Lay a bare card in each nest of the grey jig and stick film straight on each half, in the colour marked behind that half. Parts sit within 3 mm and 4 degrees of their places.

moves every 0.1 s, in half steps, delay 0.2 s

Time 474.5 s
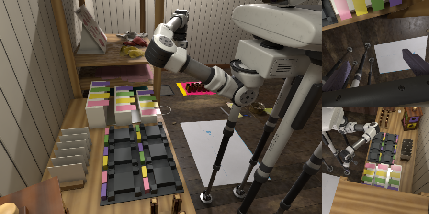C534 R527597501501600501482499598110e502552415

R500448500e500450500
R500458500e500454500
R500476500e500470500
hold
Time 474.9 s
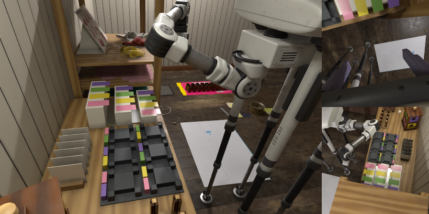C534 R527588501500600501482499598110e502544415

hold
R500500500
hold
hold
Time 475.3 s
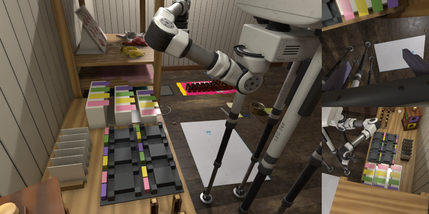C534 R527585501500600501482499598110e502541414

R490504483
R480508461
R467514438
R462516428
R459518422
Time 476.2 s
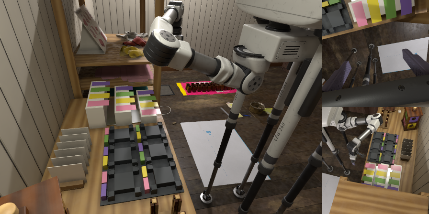C534 R516589481500600501482499598110e504549391

hold
hold
hold
hold
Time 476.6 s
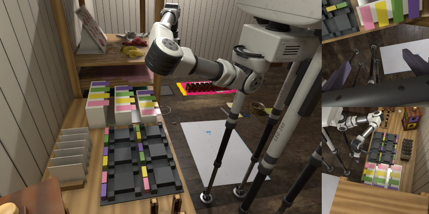C534 R514590476500600501482499598110e504550387

hold
R503502501
R506502503502498495500
R516502507504496491500e502498495
R524502510508494486500e506494490
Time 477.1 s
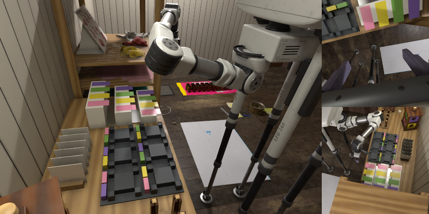C534 R514590476501600501481499598110e504550387

R535502513510490481500e508492489
R544500517511488475500e507496487
R551498522513484470500e507496484
R559492527517480465500e511494482
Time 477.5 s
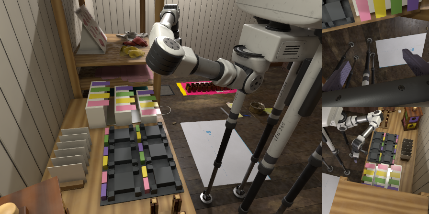C534 R521591478514599508475496597110e505549385

R563484531518476458500e512494480
R566474536517472453500e512492477
R566464541517466449500e514492476
R562454545519458444500e518492474
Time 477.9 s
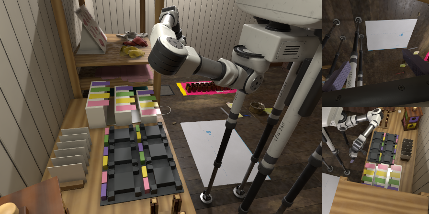C534 R533588484537590522459494591110e508547382

R554442552518452437500e518494471
R539430556515446432500e518492471
R521420562513442429500e520492470
R499414563512436424500e524490468
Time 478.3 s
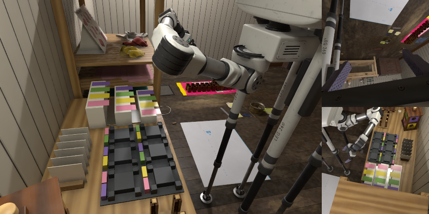C534 R543579493557570543436505576110e510546378

R471412562511430421500e525492467
R439416559506424416500e525490467
R410428553502420414500e526492469
R380444540500416410500e529490470
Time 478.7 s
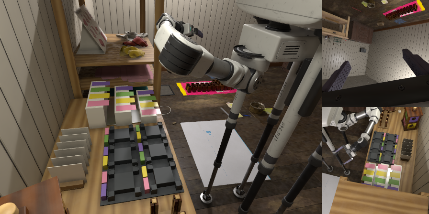C534 R539560506555531578420546539110e516543371

R356466521496412408500e532490468
R337496500494410407500e532488468
R330526474491408406500
R328558447488406406500
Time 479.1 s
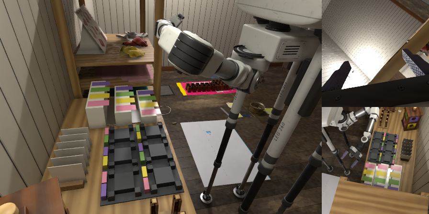C534 R517552512520511597446584501110e521541366

R316564417492402408500e529498470
R300558385498398414500e523510471
R300556356502396418500e517522470
R326568334503400420500e516526471
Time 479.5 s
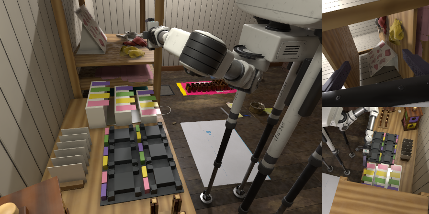C534 R476564497460524588523596484110e528540359

R357576314508400420500e516530468
R381580296512400420500e516534468
R409582289516398422500e516538468
R444584293518402426500e518534471
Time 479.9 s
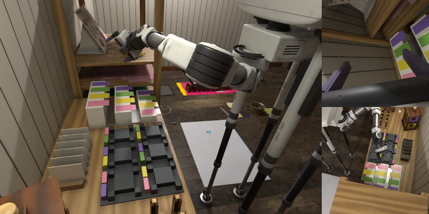C534 R446579461432553551570568522110e531545353

R478584306515406429500e519530473
R507578320516412434500e519528476
R529572339513418438500e517532477
R544564358512426440500e518528479
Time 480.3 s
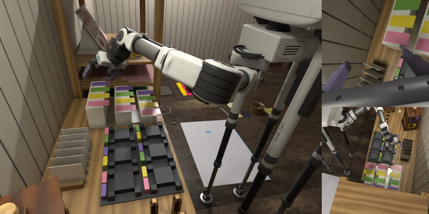C534 R440595422444581517563528573110e535552347

R556554379512432443500e515526482
R560542395509438447500e515522485
R563534412507446450500e513524486
R559526426505454456500e512520489
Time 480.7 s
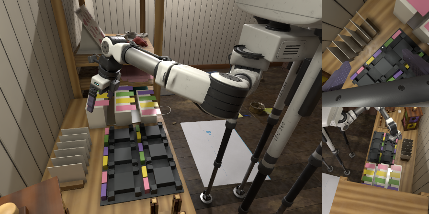C534 R449605400471596505532504595110e538557343

R555518439506462462500e512518489
R544514448504466470500e513512490
R518514446498468485500e509510492
R494516448492470498500
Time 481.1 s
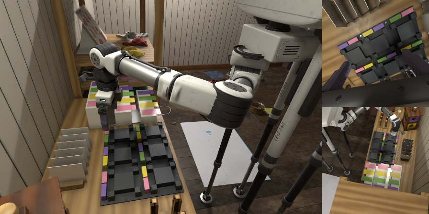C534 R462610385500600505499495600110e542562340

R484512456490476503500
R488508470493484504500
R493504483497492502500
hold
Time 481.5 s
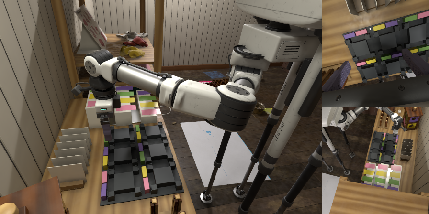C534 R461613376501600501483499598110e543562339

hold
hold
hold
R482486492500500500460
R460478481500500500460
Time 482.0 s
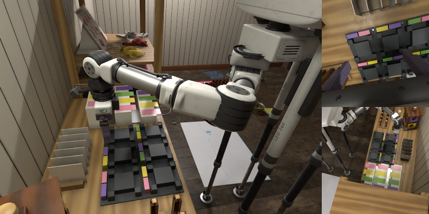C534 R460613375500600500481500598110e543562339

R436494472500500500460
R425524464
R418548461e445526533
R418558461499500503460e446528535
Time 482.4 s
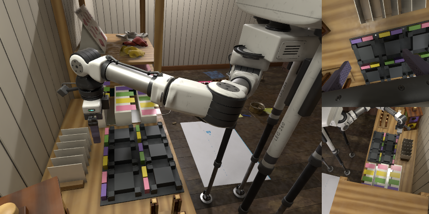C534 R449612370501600500481500598098e535563344

R419562463499500503460e445532540
R422564463499500503460e443534546
R429566467499498503470
R438562468
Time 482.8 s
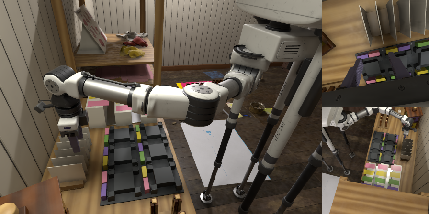C534 R436623364501600501481499598047e526568350

R452552476
R465538483
R479522491
hold
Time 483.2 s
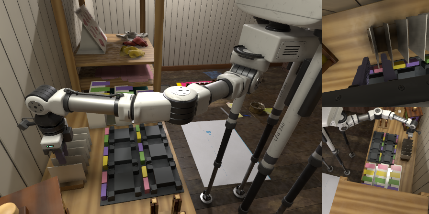C534 R424634359500600501480499598024e516575359

R499502498
hold
hold
R502524503499502498500
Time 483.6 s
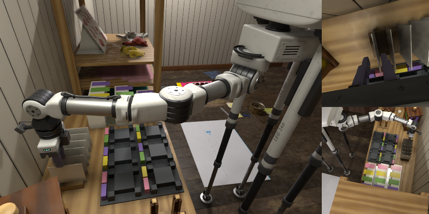C534 R423636358500600500480500598024e513576362

R506546506
R509554509
R507542505502500499500
R505524504
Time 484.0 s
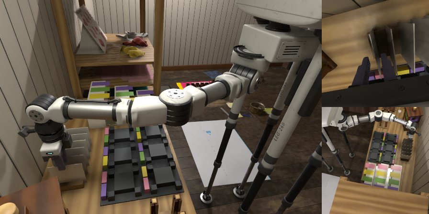C534 R424643359500600500481500598024e514580362

hold
hold
R500500500500500500476
hold
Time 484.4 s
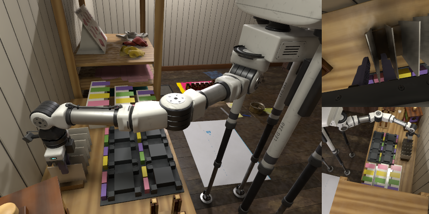C534 R424646359501600501481500598024e514582361

hold
hold
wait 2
R502496499
R504478500e505480493
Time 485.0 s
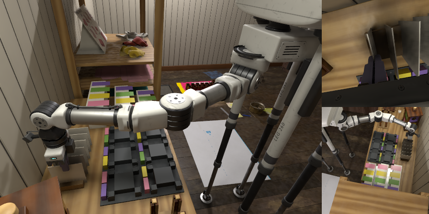C534 R424646359501600501481500598001e514582361

R514456501
R540442505496500500500
R568444510492500498500
R593458510485500497500
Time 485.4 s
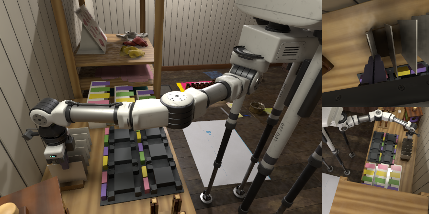C534 R426640359501600500481500598001e518577357

R604474506477500497500e577462436
R606492500469500497500e572458448
R597502496463500495500
R586512493460500495500
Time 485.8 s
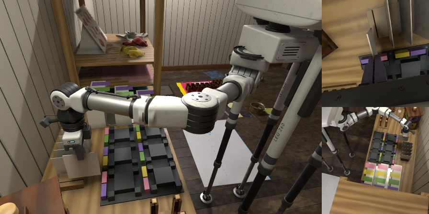C534 R441633361501600490481510598001e529572347

R580512492460500495500
R577516491463500495500e523468492
R577518494468502495500
R566520500475500496500
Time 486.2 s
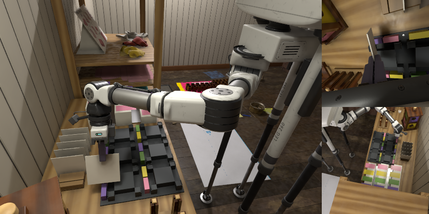C534 R461634359503592462482538591001e539563341

R550520504485500497500
R529514502492500498500
R512506500
hold
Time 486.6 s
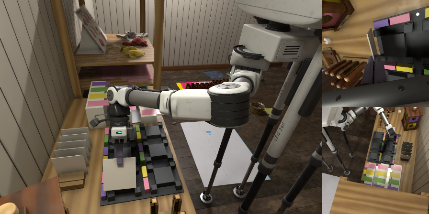C534 R472637359504585448483552584001e541561340

hold
hold
R502510503
R503518505499500498500
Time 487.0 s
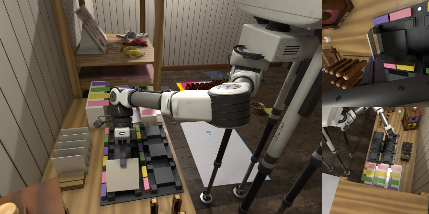C534 R473638359505585447484553583001e542561340

R504520503
R502514499
R504508495
R504504495
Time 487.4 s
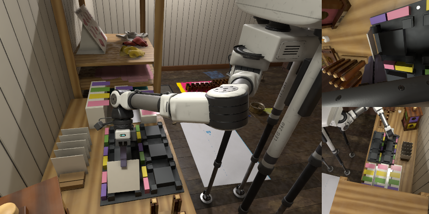C534 R474641360506584447484554583001e541563340

R500502496502498495500
R494504497502494492523
R494504497502494492500
hold
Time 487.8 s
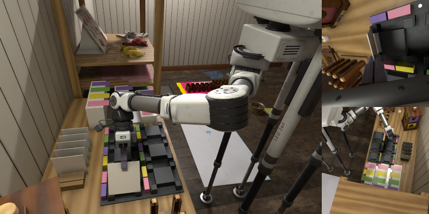C534 R474642359508585447484553583001e541564340

hold
hold
hold
R499502503
R497512515
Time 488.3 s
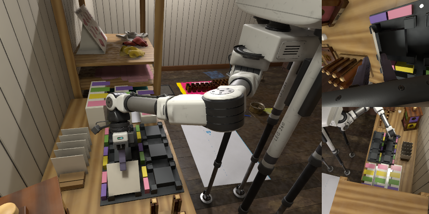C534 R474642358511585448484553583024e539565341

R493524529e476508514
R491534537e469516518
R494538538
R496542534
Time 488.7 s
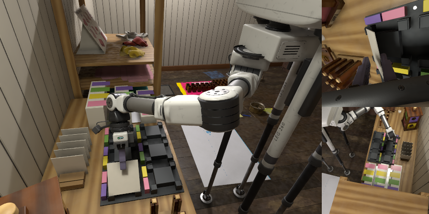C534 R473646363511585448484553583024e535566343

R495542528
R496540521
R497536515
R499528510
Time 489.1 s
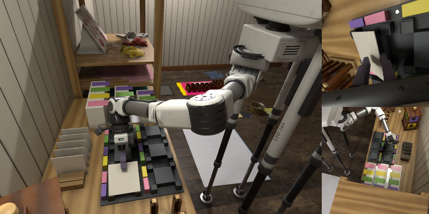C534 R472654369511585448484553583024e531572345

R499524507
R497518506
R498514508
R497506511
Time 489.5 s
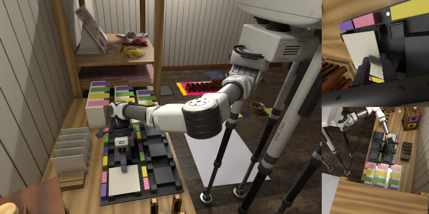C534 R472659371511585448484553583024e530575346

R499500510
R498498508
hold
hold
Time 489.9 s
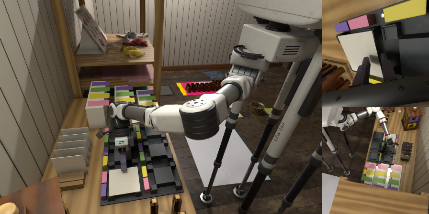C534 R471660373511585448484553583024e528577347

hold
R490484499503500501500
R477466497505500502500e502480499
R460448495511500503500e499470503
R447442495518500504500e499472503
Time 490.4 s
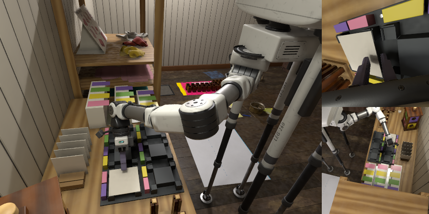C534 R470660373511585448484553583024e528577347

R429442496526500506500
R418440493532500507500
R414446493533500506500
R410448495534502508500e485500513
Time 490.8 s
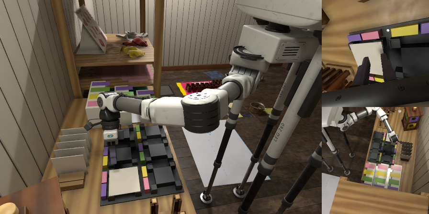C534 R460649372509591458483542589024e528572348

R408454496534502508500
R407458493533500509500
R409474494530500508500
R415492492525500507500
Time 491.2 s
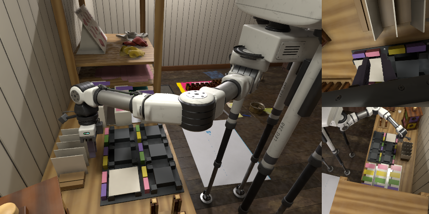C534 R440637371504599484482516597024e523573352

R432510493516500505500
R450516493e466508542
R475514496502500503500
hold
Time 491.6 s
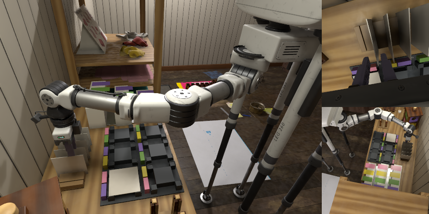C534 R426636369501600499481501598024e516577359

hold
R500500500500500500500
hold
hold
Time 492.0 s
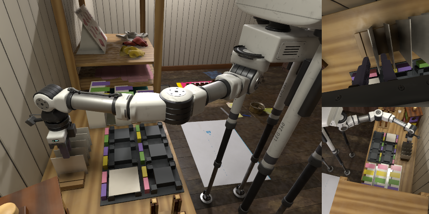C534 R423637369499600500481500598024e514577362

R498520501
R496538500499500498500
R496546500
R496536500
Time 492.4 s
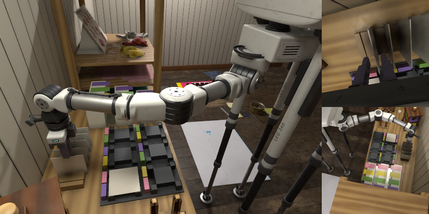C534 R423638369500600500481500598024e514577362

R500520500
hold
hold
R499500498500500500476
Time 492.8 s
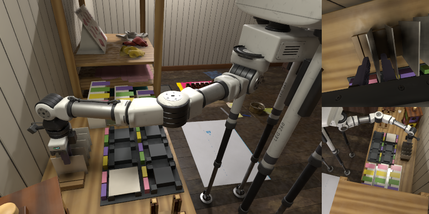C534 R422646369501600500481500598024e512581364

hold
R500500500
hold
hold
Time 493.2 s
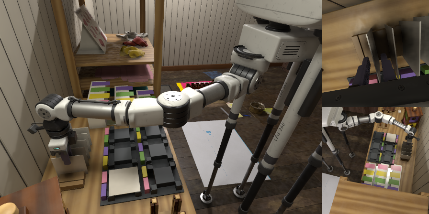C534 R422646369501600500481500598022e512581364

hold
R500496500
R505478502
R514458501
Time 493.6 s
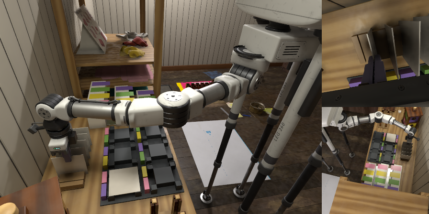C534 R422646369501600500481500598001e512581364

R539444504497500499500
R563444506495500498500e551458444
R588458506489500497500
R602474502486500496500
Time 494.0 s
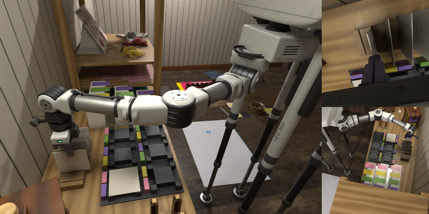C534 R427637370501600499481501598001e515578360

R610488500482500496500
R613496496480500497500e573476445
R614502495480500497500e572472453
R614506495479500496500e567474460
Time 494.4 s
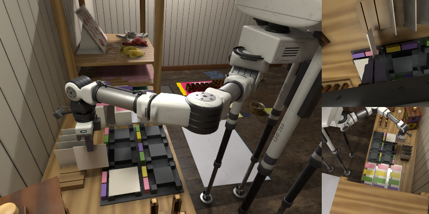C534 R450632370501599486481514597001e533570344

R613510494479500496500e565474468
R612508495479500496500e564476471
R612510492479500496500e559472478
R612506495477500497500
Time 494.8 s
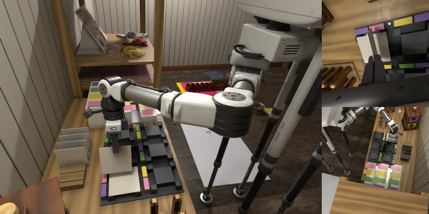C534 R469633369502596474482526595001e543566338

R613510494477500497500
R612510495477500497500
R606512493479500496500e542478493
R597514496482500496500
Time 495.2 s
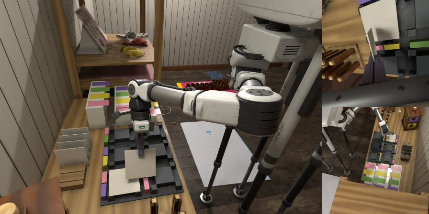C534 R494635367503590458482542589001e558560333

R576516501485500497500
R555518504489500497500
R530514504
R510506501497500499500
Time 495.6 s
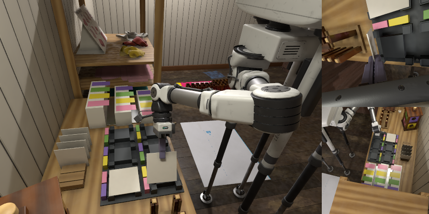C534 R508637367504586449483551584001e563558333

hold
hold
R500500500
R500504500
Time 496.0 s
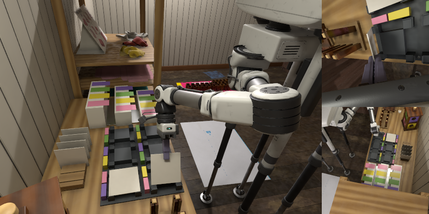C534 R511638367505585447484553583001e563558333

R502510499499500498500
R502514499
R501512497
R503508496
R507504496
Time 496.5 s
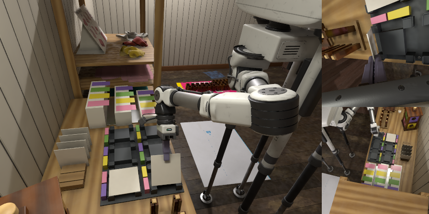C534 R511640367505584446484554583001e562560332

R504504495501498497500
R497504495502496492500
R494506494503494489523
R496504497
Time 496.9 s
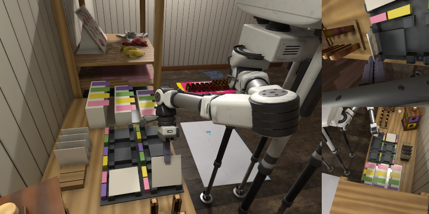C534 R511641366506584447484554583001e562560332

hold
hold
hold
hold
